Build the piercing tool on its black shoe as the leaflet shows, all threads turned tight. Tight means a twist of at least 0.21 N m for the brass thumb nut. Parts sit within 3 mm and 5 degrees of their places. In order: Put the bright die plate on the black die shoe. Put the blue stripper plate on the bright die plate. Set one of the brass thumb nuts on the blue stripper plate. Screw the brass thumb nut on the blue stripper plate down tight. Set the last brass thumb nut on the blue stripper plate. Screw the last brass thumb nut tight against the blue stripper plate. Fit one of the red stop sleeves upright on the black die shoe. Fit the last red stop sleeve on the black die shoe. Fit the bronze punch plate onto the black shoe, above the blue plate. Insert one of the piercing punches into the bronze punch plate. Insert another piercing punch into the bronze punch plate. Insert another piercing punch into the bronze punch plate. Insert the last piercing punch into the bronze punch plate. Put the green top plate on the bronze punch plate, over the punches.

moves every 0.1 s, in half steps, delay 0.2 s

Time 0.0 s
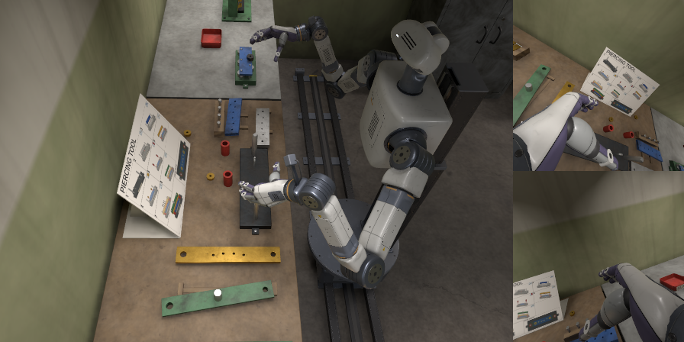C552 R514730581438549439422469553096t515488623i521606624m504606625r487607622l472604602e602788604 L510728428480546587584463539096t515512623i521394624m504394625r487393622l472396602e585765376

hold
R500496500 L500496500
R500484500e500484500 L500484500e500484500
R500468500e502468498 L500468500e502468500
R500454500e500454500 L500454500e500454500
R502446500e495450505 L502446500e496450499
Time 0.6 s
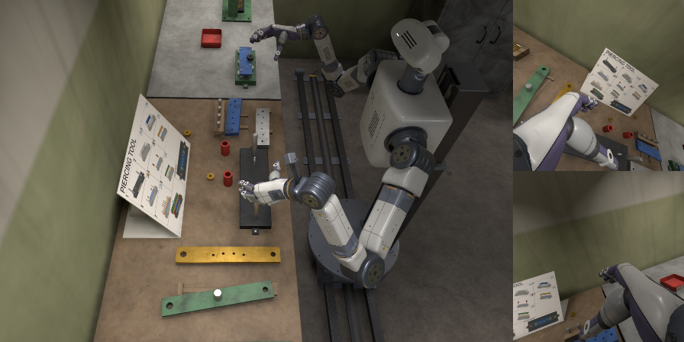C552 R514726581438549439422469553096t515488623i521606624m504606625r487607622l472604602e602785604 L509724428480546587584463539096t515512623i521394624m504394625r487393622l472396602e585761376

R500448500e495450505 L500448500e496450499
R500452500e497454504 L498452500e498452500
R500454500e498456502 L500454500e498454500
R500458500e500458500 L500458500e500458500
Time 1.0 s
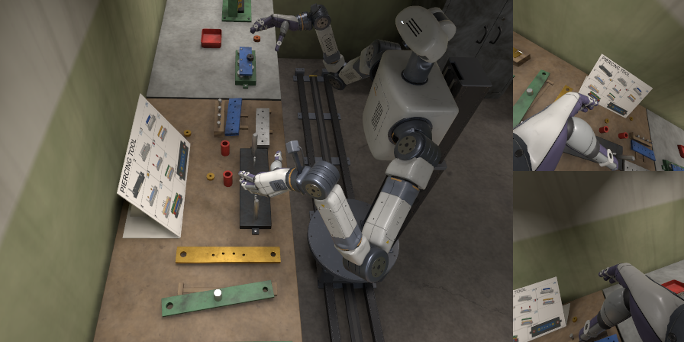C552 R514717581438549439422469553096t515488623i521606624m504606625r487607622l472604602e601777605 L509715428480546587584463539096t515512623i521394624m504394625r487393622l472396602e584753376

R500460500e502460498 L500462500e502460500
R500460500e502458498 L500460500e502458500
R500460500e502460498 L500460500e502458500
R500468500e507466493 L500468500e506464501
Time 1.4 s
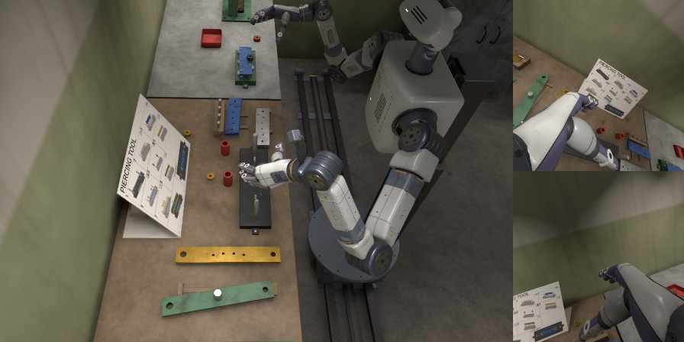C552 R514708581438549439422469553096t515488623i521606624m504606625r487607622l472604602e601768605 L509706428480546587584463539096t515512623i521394624m504394625r487393622l472396602e584744376

R500484500e508480491 L500484500e508480502
hold
L500500500
hold
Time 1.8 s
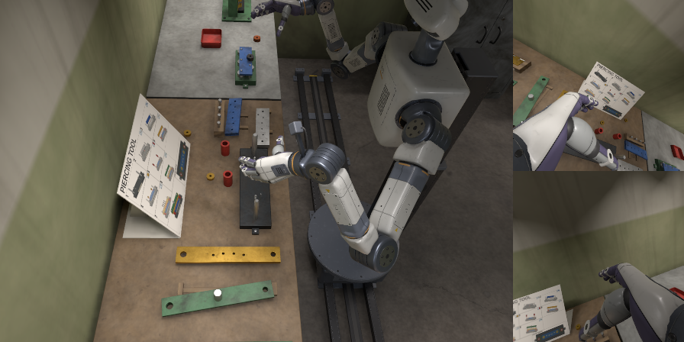C552 R515703581438549439421469553096t515488623i521606624m504606625r487607622l472604602e602761604 L510700428480546586584463539096t515512623i521394624m504394625r487393622l472396602e585737376

hold
R500498500
B500504507
B500514521
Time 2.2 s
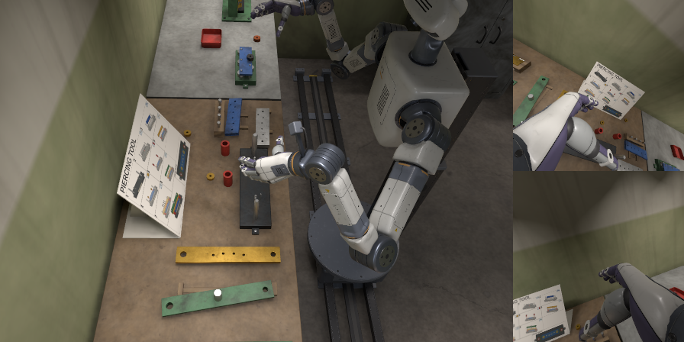C552 R514703581438549439422469553096t515488623i521606624m504606625r487607622l472604602e602761604 L509700428480546587584463539096t515512623i521394624m504394625r487393622l472396602e585737376

B500526539
B501536554
B502542562
B504541561
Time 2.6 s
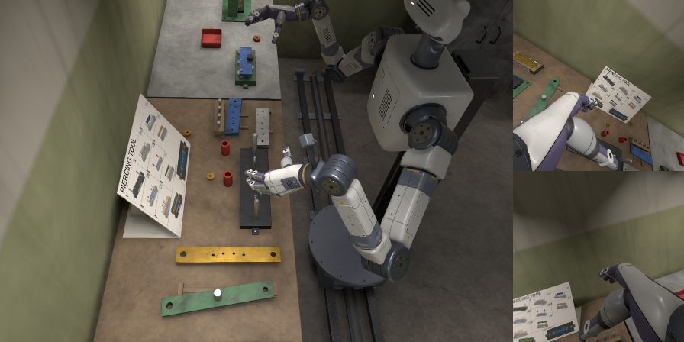C552 R508703566443549434418469547096t515488623i521606624m504606625r487607622l472604602e596761596 L515700412473546584581464546096t515512623i521394624m504394625r487393622l472396602e592737368

B506535553
B505525540
B502512521
hold
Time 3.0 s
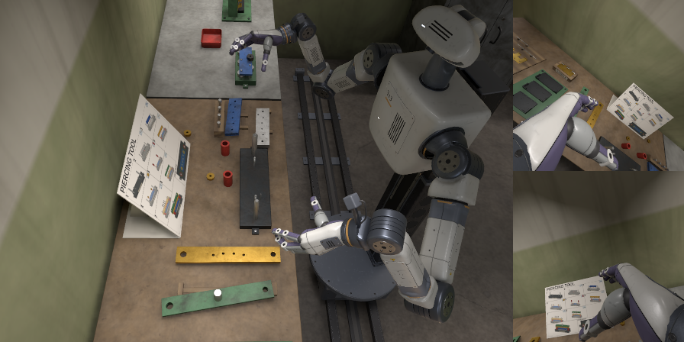C552 R498702524455550426411468533096t515488623i521606624m504606625r487607622l472604602e579761571 L531700374459545579572463558096t515512623i521394624m504394625r487393622l472396602e615737345

hold
hold
hold
hold
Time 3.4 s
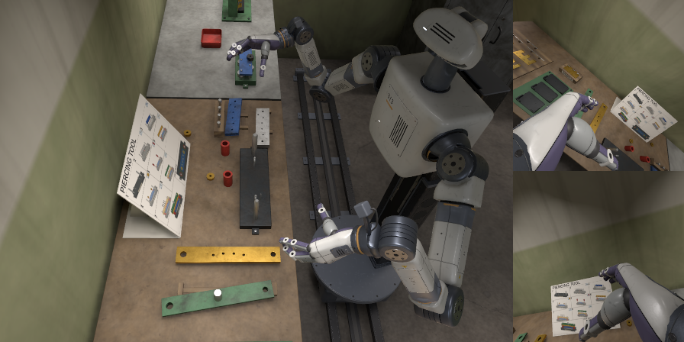C552 R497703521457549425410469531096t515488623i521606624m504606625r487607622l472604602e576761566 L533700372458546578571464560096t515512623i521394624m504394625r487393622l472396602e620737341

hold
hold
hold
hold
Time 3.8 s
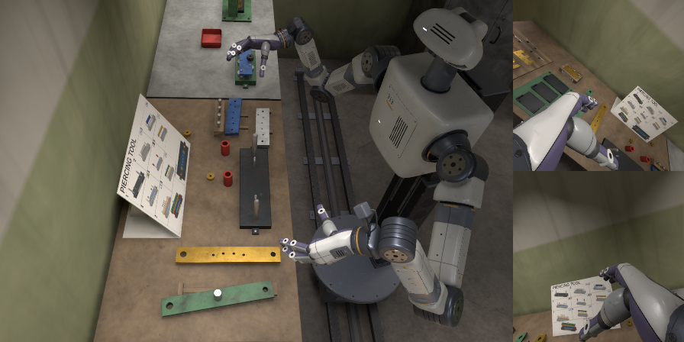C552 R497702520457549425410469531096t515488623i521606624m504606625r487607622l472604602e576761566 L533700371458546578571463560096t515512623i521394624m504394625r487393622l472396602e620737341

hold
R502506500502498498500t500508501i500493501m500492500r500492500l500494503 L500510498498502502500
R505516505505498495500t500512501i500488501m500488500r500488500l500491505 L500522502493506503500
R511536515512496490500t500513501i500486501m500488500r500488500 L497548505487512505500
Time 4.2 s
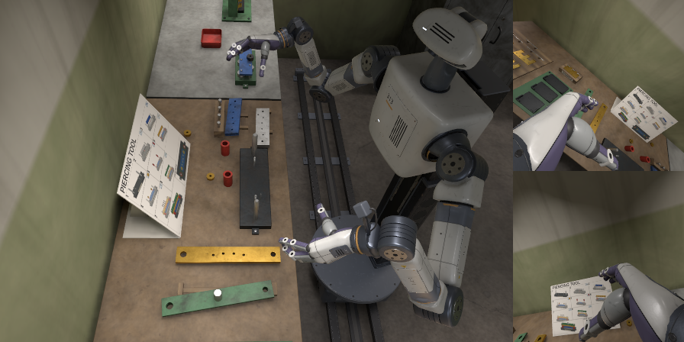C552 R497703521457550425410469531096t515488623i521605624m504606625r487606622l472604602e576761566 L533700371458546578571464560096t515512623i521394624m504394625r487393622l472396602e620737341

R516556520519492486500t500503500i500496500m500501500r500494500 L496572507481520510500
R521574525526488483500t500513501i500494501m500497500r500494500l501495502 L496596507477524514500
R523582525528488481500t500504500i500497500m500495500l501498501 L496606507474524515500
R523588525530488482500m500495500l500497501 L496608507476524516500
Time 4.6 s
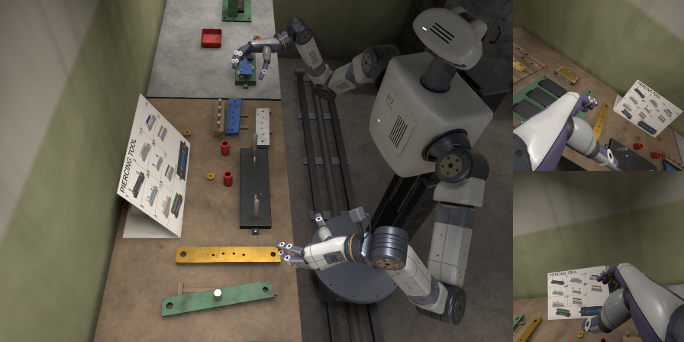C552 R500712524464560429407473524080t515500624i521593626m504597625r488594622l472595607e580761569 L533712372464552577579474555096t515512623i521394624m504394625r487393622l472396602e624742344

R523592525532488482500i500503499m500499500 L496606509478524516500
R525596528532488484500t501515499i500494500m500496500 L496596507481520514500
R525598528532488484500t499500500i500501500m500499500 L497584505483516511500
R525602526533488486500t500497500i500499500m500498500 L499558504490512508500
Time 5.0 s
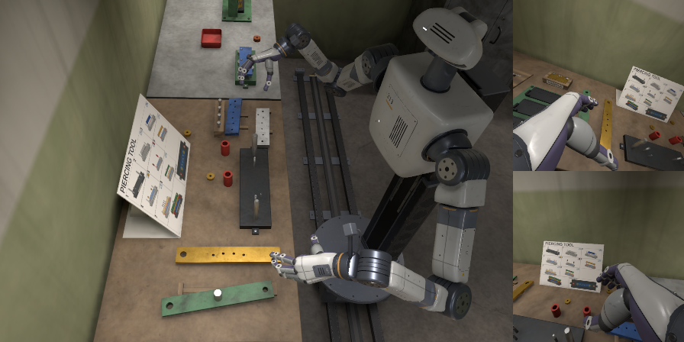C552 R506732530479579442402482510071t515505625i521590625m504592625r488590622l472592608e591760573 L532735374470561574590492543096t515512623i521394624m504394625r487393622l472396602e634753351

R523604525533488486500i500503500 L500534502495506505500
R524606523533488488500 L500514500497502504500
R522602521531488490500
R522600521529490490500 L500500500
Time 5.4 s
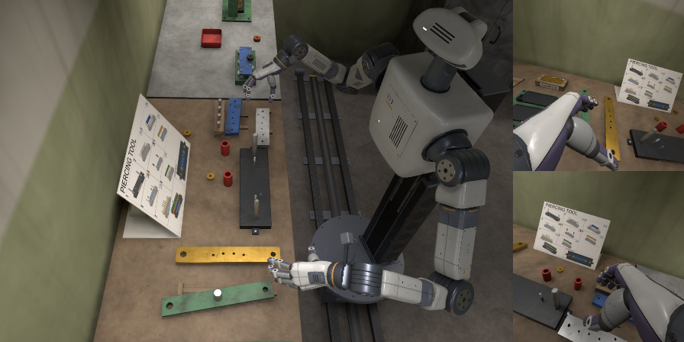C552 R511754536492592460400491498069t515505625i521589626m504590625r488590622l472592608e603760576 L532746374472564572593499537096t515512623i521394624m504394625r487393622l472396602e639758356

R520598521528492492500
R517588516524492495500
R512574511517494495500
R507550506511496498500
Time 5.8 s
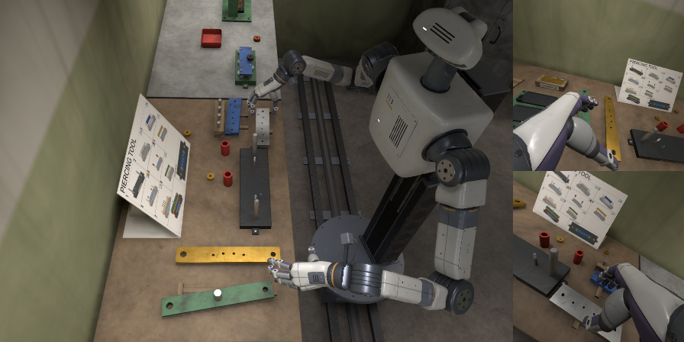C552 R516775541501598480401499490070t515505625i521590626m504590625r488590622l472592608e612759577 L532746374472564571593500537096t515512623i521394624m504394625r487393622l472396602e639758356

R504528503
hold
R500502500
hold
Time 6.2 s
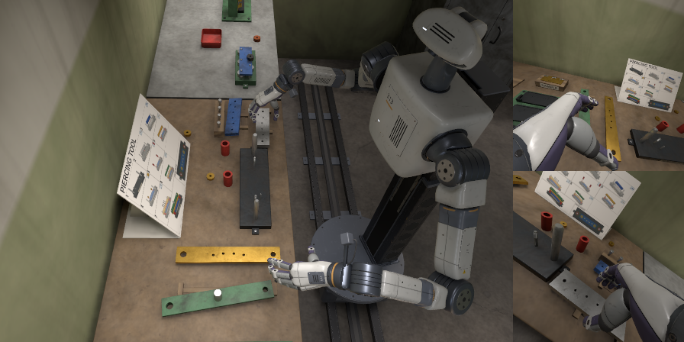C552 R518784543502599486401501487070t515505625i521590626m504590625r488590622l472592608e616759576 L532746374472564571593500537096t515512623i521394624m504394625r487393622l472396602e639758356

hold
R498506502
R498514502
R497528504500500498500
R497538505
R497542504
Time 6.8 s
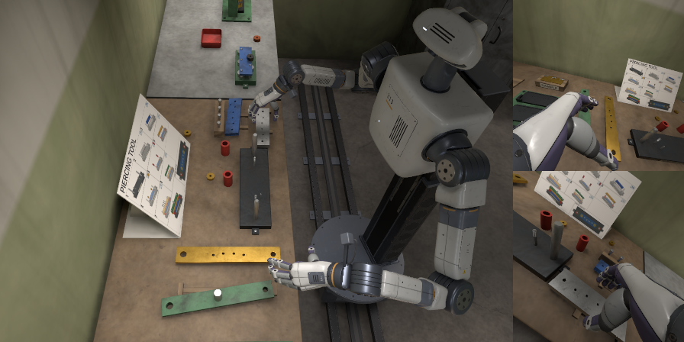C552 R517785543502599486401501487070t515505625i521590626m504590625r488590622l472592608e617759575 L532746374472564571593500537096t515512623i521394624m504394625r487393622l472396602e639758356

R500544502
R500542500
R500534502
R500522500
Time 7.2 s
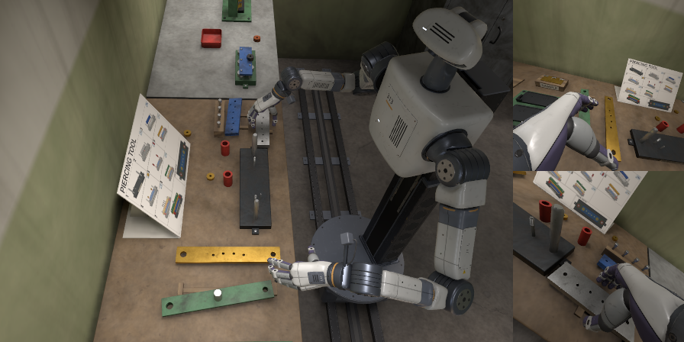C552 R517794543503599486401502487070t515505625i521590626m504590625r488590622l472592608e618760573 L532746374472564571593500537096t515512623i521394624m504394625r487393622l472396602e639758356

R500514500
hold
hold
hold
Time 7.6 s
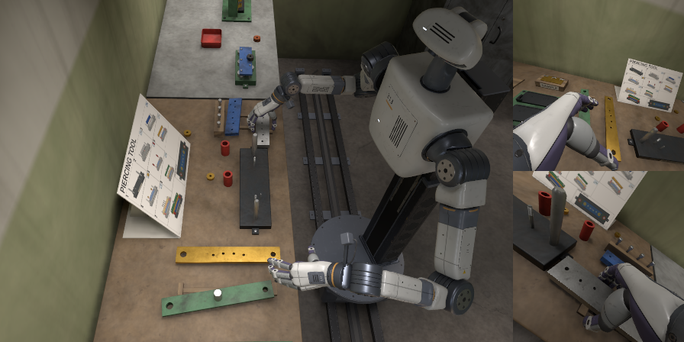C552 R517799543503599486401501487070t515505625i521590626m504589625r488590622l472592608e619761572 L532746374472564571593500537096t515512623i521394624m504394625r487393622l472396602e639758356

Rt500505500i500496500m500494501r500494500l500493501
Rt500511500i500490500m500488501r500488500l500485501
Rt500511500i500490500m500488500r500488500l500486501
Rt500511500i500490500m500488500r500488500l500489500
Rt500505500i500502500m500487500r500490500l500496500
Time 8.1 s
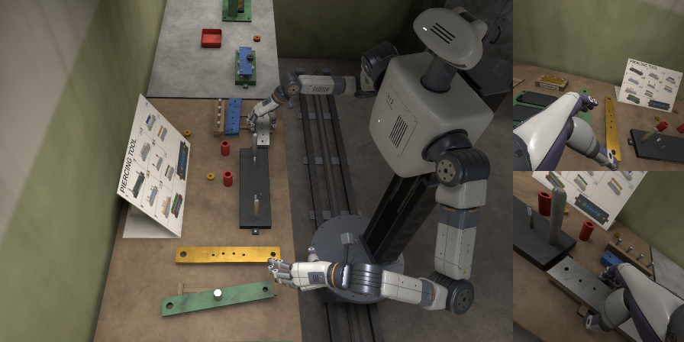C552 R517799543502599486401500487057t515511625i521584626m504584626r488581622l472581609e619761572 L532746374472564571593500537096t515512623i521394624m504394625r487393622l472396602e639758356

Rt501508499i500496499m500498499r500499500l501503500
Rt502520497i500491499m500497499
Rt503530493i500485498m500494498r500501499
Rt502527494r500495499l500500499
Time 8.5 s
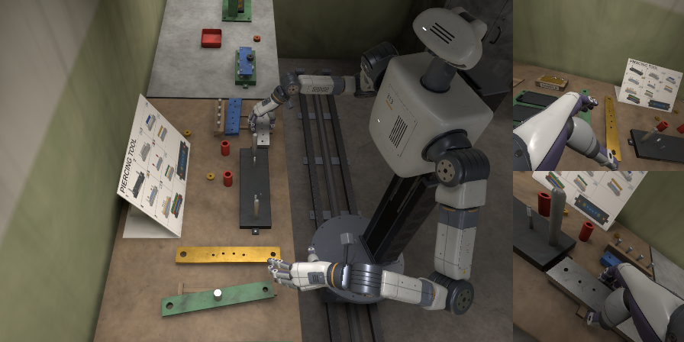C552 R516799543502599486401500487053t515513625i521582626m504579626r487576622l472576609e619761572 L532746374472564572593500537096t515512623i521394624m504394625r487393622l472396602e639758356

Rt502528493i499482498m500488498
Rr501495499l500499500
Rl500497500
hold
R504502501
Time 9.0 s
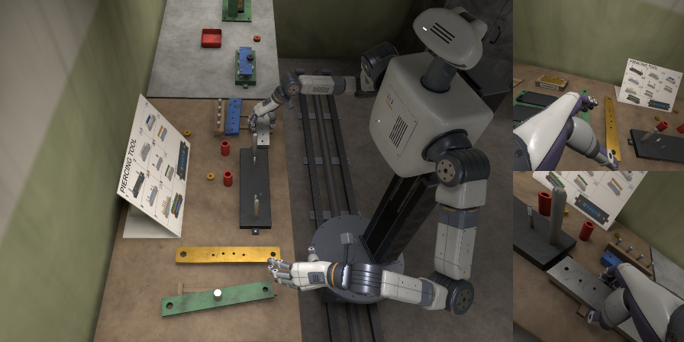C552 R516799543502599486401500487050t515516624i521582625m504580625r488577622l473577609e619761572 L532746374472564571593500537096t515512623i521394624m504394625r487393622l472396602e639758356

R504498501e497504495
R504490501
R502482500
R502470500
R500458500
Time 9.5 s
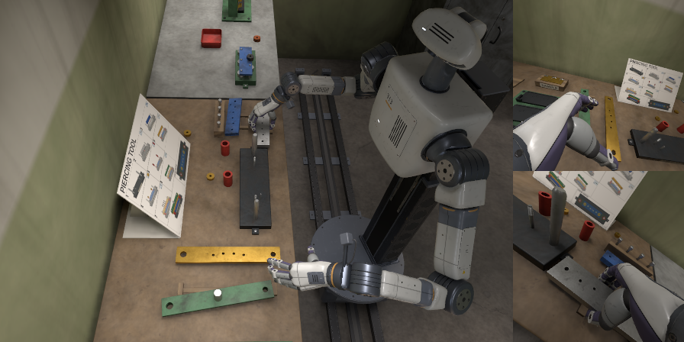C552 R517799544503599486401501487050t515516624i520582626m504579625r488578622l473576609e619762571 L532746374472564571593500537096t515512623i521394624m504394625r487393622l472396602e639758356

R498462498 L502500498
R498470498
R500472500
hold
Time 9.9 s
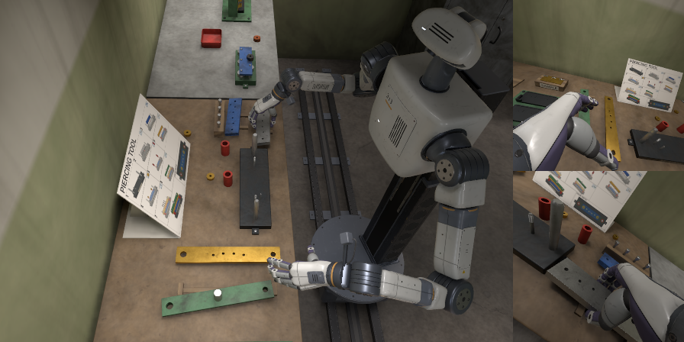C552 R517794544504599486401502487050t516515624i520581626m504579626r488577621l473576609e618761573 L532746375472564571593500537096t515512623i521394624m504394625r487393622l472396602e639758356

Rt500530493m500490498
hold
hold
hold
R502490498
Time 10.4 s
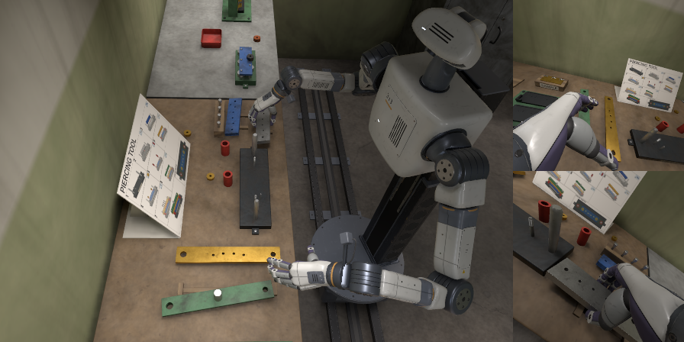C552 R517792544503599486401502487050t515515625i520581626m504579626r488578622l473576609e618760573 L532746375472564571593500537096t515512623i521394624m504394625r487393622l472396602e639758356

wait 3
R500486498
R501480496500498500500t499529493i501484498
R501466494500494500500
R502454492500492502500
R500438488500486502500
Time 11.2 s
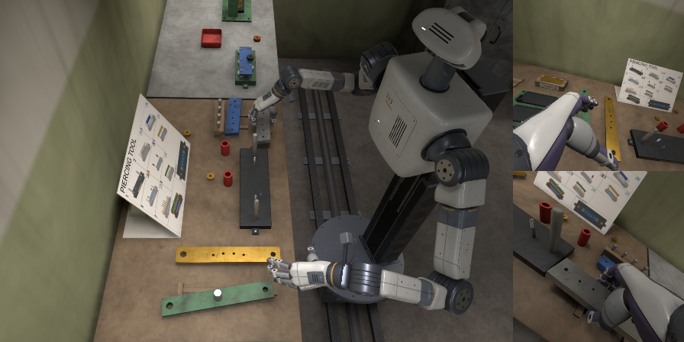C552 R517791543504599486401502486051t515515624i520581626m504579626r488578622l473576609e617760574 L532746375472564571593500537096t515512623i521394624m504394625r487393622l472396602e639758356

R499426485500482502500
R497416483502480502500
R500416482500480502500
R500420482500476502500
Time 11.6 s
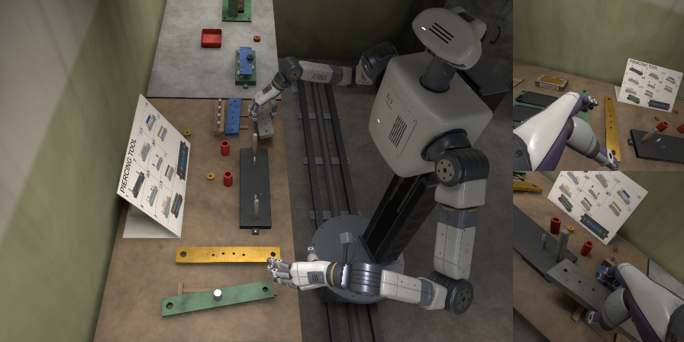C552 R516779541504599486403501476051t514515624i521581626m504579626r488578622l473576609e613757578 L532746375472564571593500537096t515512623i521394624m504394625r487393622l472396602e639758356

R498430479500474502500
R499446477500472502500
R499460475500470502500
R499474473500468502500
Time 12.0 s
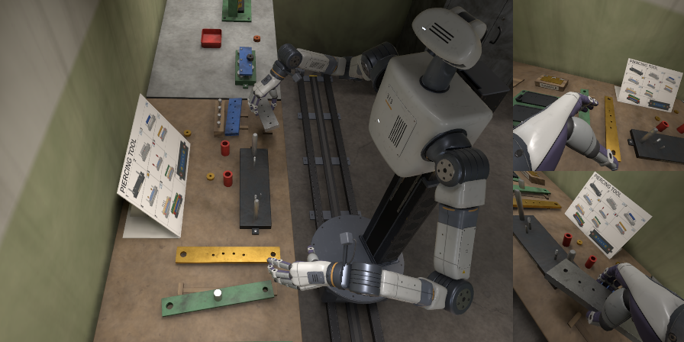C552 R516766537505599487409499459051t514515624i521581626m504579626r488578622l473575609e605752584 L532746375472564571593500537096t515512623i521394624m504394625r487393622l472396602e639758356

R497478473499466504500t502529493m501489497r499496499l499499500
R497484473498466502500
R497484473498466502500
R497486473500466502500
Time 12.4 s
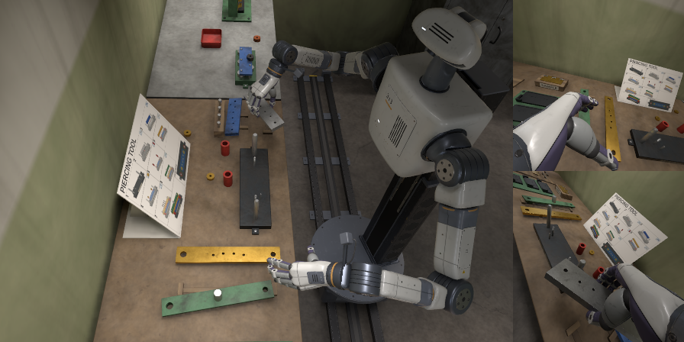C552 R515762531506599488421498439051t514515624i521581626m504579626r487579622l472575609e598748587 L532746375472564571593500537096t515512623i521394624m504394625r487393622l472396602e639758356

R498484471499466504500l500501500
R498484471497466504500
R498484471498466502500
R497484473498466502500
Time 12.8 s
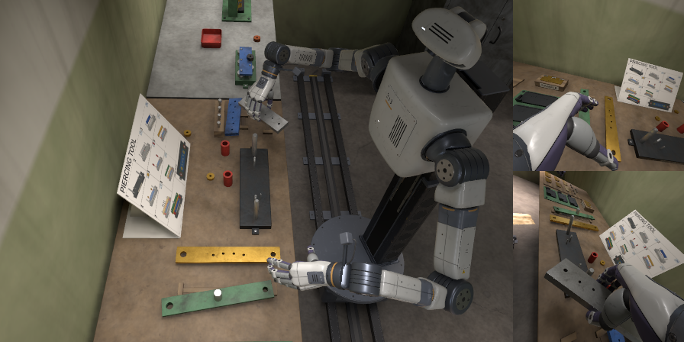C552 R515761525508599489441496419051t514515624i521581626m504579626r487579621l472575609e589744588 L532746375472564571593500537096t515512623i521394624m504394625r487393622l472396602e639758356

R497484473498466502500r501496500l500499500
R499484473498466502500
R500486471498466502500
R498486471498464502500
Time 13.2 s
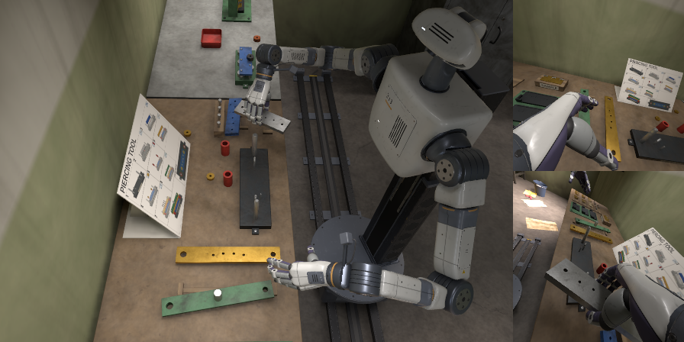C552 R514760519510599490463495407051t514515624i521581626m504579626r487579622l472575609e580741587 L531746375472564571593500537096t515512623i521394624m504394625r487393622l472396602e639758356

R498486471498464502500
R497486473498466502500
R498488471496468501500
R498488471496466501500
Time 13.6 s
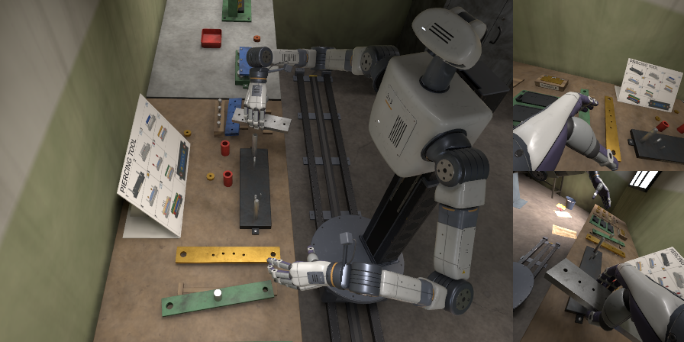C552 R513759513512599492488493401051t514515624i521581626m504579626r487579622l472575609e571741583 L531746375472564571593500537096t515512623i521394624m504394625r487393622l472396602e639758356

R498488471498466502500
R498488471498466502500
R498488471498466502500
R498488471498464500500t503530493r500495499
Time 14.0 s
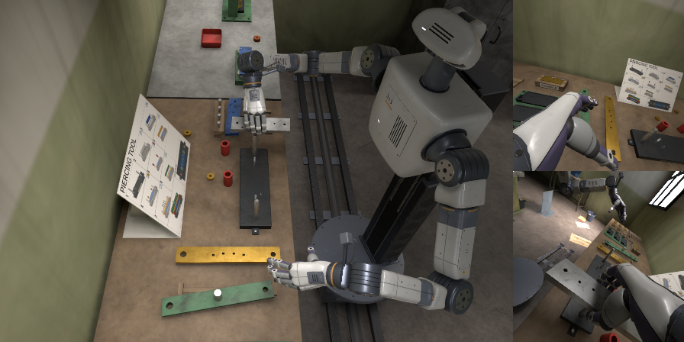C552 R512758508513599492509491401051t514515624i521581626m504579626r487579622l472575609e564742578 L531746375472564571593500537096t515512623i521394624m504394625r487393622l472396602e639758356

R498488471498464500500e458496465
R497490473496466499500e461486473
R499490473496466499500e462478478
R500490471498466500500e460476477 Le497504505
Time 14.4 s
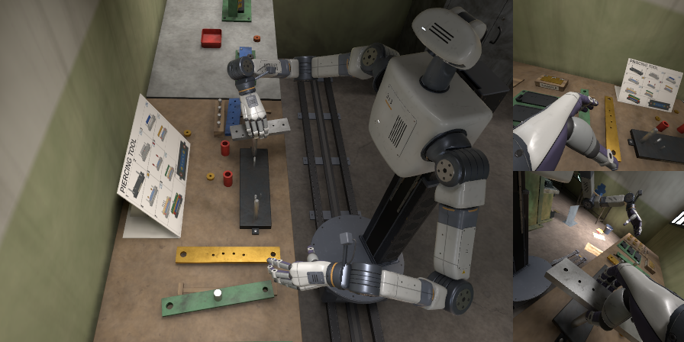C552 R512758502515599494534489407051t515515624i521581626m504579626r487578622l472575609e555743570 L531746375472564571593500537096t515512623i521394624m504394625r487393622l472396602e639758356

R498490471498466500500e459476473
R498490471498466500500e459476471
R497490473498466500500e461474470
R498492471498466500500e462474468
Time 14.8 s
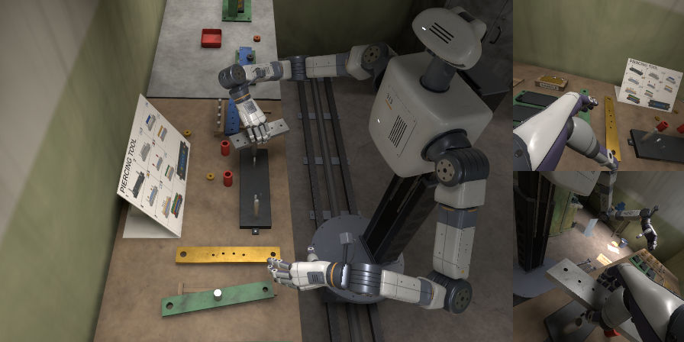C552 R511758496517598497559487420051t515515625i521581626m504579626r487578622l472575609e545737564 L531746375472564571593500537096t515512623i521394624m504394625r487393622l472396602e639759357

R498492471498466500500e464474466
R498492471496466499500e465474462
R498492471496464499500e465474460
R498494471498466500500e465470460
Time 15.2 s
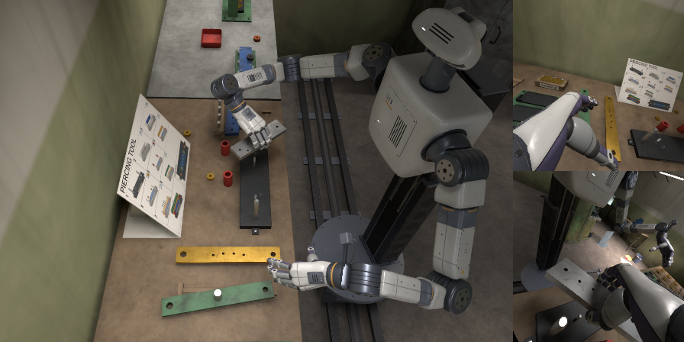C552 R510759490518598499577485437051t515515625i521581626m504579626r487578621l472575609e538732556 L531746375472564571593500537096t515512623i521394624m504394625r487393622l472396602e639759357

R498494471498466498500e470472459
R498492471498466498500e469468455
R498492471498466498500t500530493e471470453
R497492473500466500500e473468454
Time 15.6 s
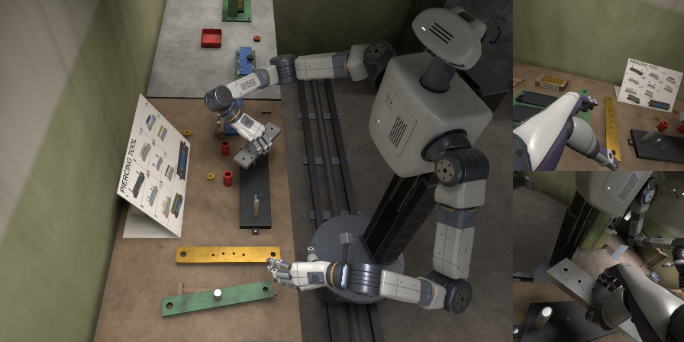C552 R510759485519598502588484456051t515515625i521581626m504579626r487578621l472575609e533728550 L531746374472564571593500537096t515512623i521394624m504394625r487393622l472396602e639759357

R498494471498464500500e475462454
R500496471498466498500e473452454
R498500471498466498500e476452450
R497512473500468500500e480464447
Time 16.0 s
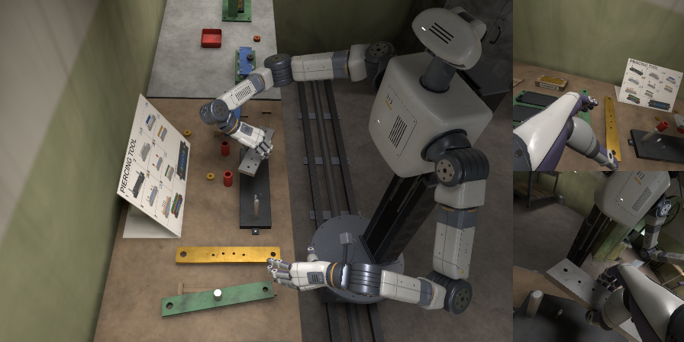C552 R509760479519598506596482480051t515514625i521581626m504579626r487578621l472575609e527722540 L531746374472564571593500537096t515512623i521394624m504394625r487393622l472396602e639759357

R499522473500470500500e486472448
R501534478500474498500e490478449
R500542482498476498500e492482449
R499548485498482500500e495488456
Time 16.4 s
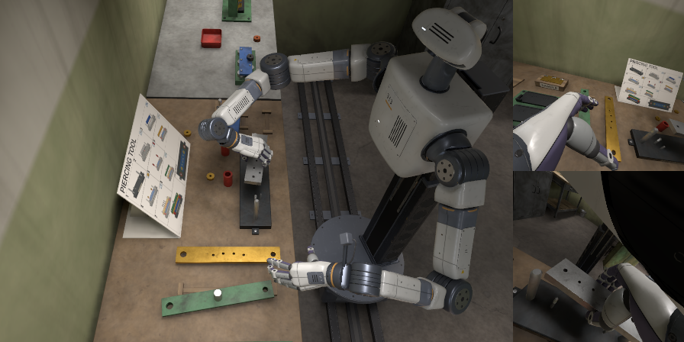C552 R508765474519598510598481502051t514514625i521581626m504579626r487578621l472575609e523715529 L531746374472564571593500537096t515512623i521394624m504394625r487393622l472396602e639759357

R500544488500486500500e498498461
R500532492500490500500e502504472
R501520496e501504484
R500508498500498502500
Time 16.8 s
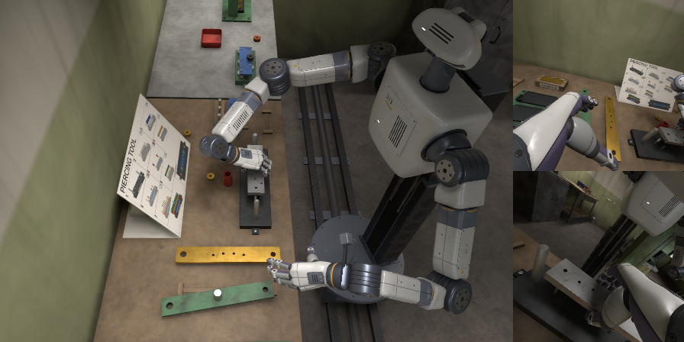C552 R508777471519597512597480514051t514514625i521581626m504579626r487578621l472575609e522713520 L531746374472564571593500537096t515512623i521394624m504394625r487393622l472396602e639759357

hold
R502492500
R502490500
hold
